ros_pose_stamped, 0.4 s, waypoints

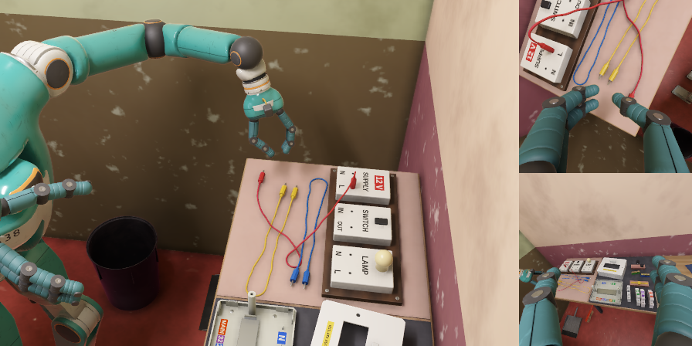R 499 -187 451, 78 53 -34, 50 -85 -17, 126, tips 0 -75 146, 12 74 147, -12 74 147. L 498 448 101, 40 -16 -90, -77 -59 -24, 18, tips 0 18 145, 12 -17 147, -12 -17 146. Base. Camera 905 -522 998, -31 66 -68, 91 42 0
right_pose: {position: {x: 0.4995, y: -0.1869, z: 0.4514}, orientation: {x: -0.803, y: -0.166, z: -0.529, w: 0.218}}
right_gripper: {position: 0.1261}
right_thumb: {thumb_x: 0.0000, thumb_y: -0.0749, thumb_z: 0.1456}
right_index: {index_x: 0.0115, index_y: 0.0736, index_z: 0.1467}
right_middle: {middle_x: -0.0115, middle_y: 0.0736, middle_z: 0.1467}
left_pose: {position: {x: 0.4980, y: 0.4484, z: 0.1006}, orientation: {x: -0.865, y: 0.450, z: -0.221, w: 0.023}}
left_gripper: {position: 0.0181}
left_thumb: {thumb_x: 0.0000, thumb_y: 0.0181, thumb_z: 0.1455}
left_index: {index_x: 0.0115, index_y: -0.0170, index_z: 0.1469}
left_middle: {middle_x: -0.0115, middle_y: -0.0172, middle_z: 0.1465}
base: {forward: 0.0000, left: 0.0000, turn_left: 0.000}

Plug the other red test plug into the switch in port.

right_pose: {position: {x: 0.4995, y: -0.1869, z: 0.4514}, orientation: {x: -0.803, y: -0.166, z: -0.529, w: 0.219}}
left_pose: {position: {x: 0.4653, y: 0.4488, z: 0.0890}, orientation: {x: -0.829, y: 0.555, z: -0.068, w: 0.005}}
left_gripper: {position: 0.0180}
left_thumb: {thumb_x: 0.0000, thumb_y: 0.0183, thumb_z: 0.1458}
left_index: {index_x: 0.0115, index_y: -0.0177, index_z: 0.1468}
left_middle: {middle_x: -0.0115, middle_y: -0.0175, middle_z: 0.1466}
